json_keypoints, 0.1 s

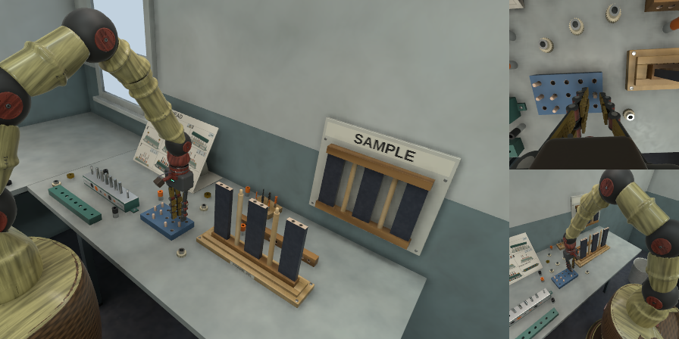R 567 -74 73, 0 0 -100, -20 -98 0, 23. Base. Camera -219 -688 812, 80 35 -48, 44 -89 9
{"arm": {"points": [566.6, -74.0, 192.8, 571.0, -52.9, 72.8, 562.4, -94.6, 72.7]}, "base": [0.0, 0.0, 0.000]}

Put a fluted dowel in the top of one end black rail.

{"arm": {"points": [566.2, -75.2, 185.4, 570.5, -54.1, 65.4, 561.9, -95.8, 65.3]}}
